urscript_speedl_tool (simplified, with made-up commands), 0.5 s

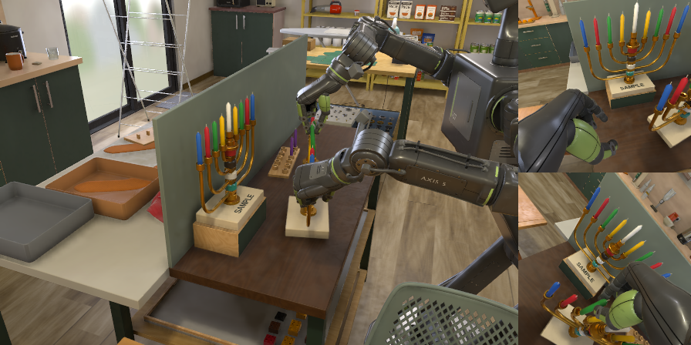R 132 399 1043, 2 100 2, -100 2 7, 1, tips 16 34 124, 16 55 126, 7 45 63, -10 43 56, -22 42 51. L 119 471 831, 12 86 49, 97 0 -23, 20, tips 15 -23 124, 15 -71 126, 7 -43 74, -10 -40 66, -22 -39 60. Base. Camera 1542, 0 45 89, 100 0 0

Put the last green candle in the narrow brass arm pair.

right: speedl(in_tool([0.000, -0.001, 0.035, 0.00, 0.00, 0.00]), a=5)
right: rq_move(255)
right: set_thumb([0.000, 0.000, 0.000])
right: set_index([0.000, 0.000, 0.000])
right: set_middle([0.000, 0.000, 0.000])
right: set_ring([0.000, 0.000, 0.000])
right: set_little([0.000, 0.000, 0.000])
left: speedl(in_tool([0.000, 0.001, 0.000, 0.00, 0.00, 0.00]), a=5)
left: rq_move(204)
left: set_thumb([0.000, 0.000, 0.000])
left: set_index([0.000, 0.000, 0.000])
left: set_middle([0.000, 0.000, 0.000])
left: set_ring([0.000, 0.000, 0.000])
left: set_little([0.000, 0.000, 0.000])
set_base([0.000, 0.000, 0.000])
